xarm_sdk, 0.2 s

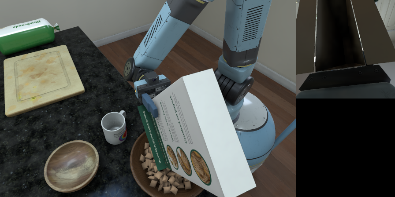R 540 54 1164, 21 95 24, -98 21 0, 60. Camera 754 281 1534, -38 -55 -74, -83 56 1
arm.set_servo_cartesian([539.8, 54.0, 1164.3, 0.9, 76.2, 78.7])
arm.set_gripper_position(541)

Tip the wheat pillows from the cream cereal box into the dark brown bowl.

arm.set_servo_cartesian([539.8, 54.0, 1164.4, 0.9, 76.1, 78.7])
arm.set_gripper_position(473)
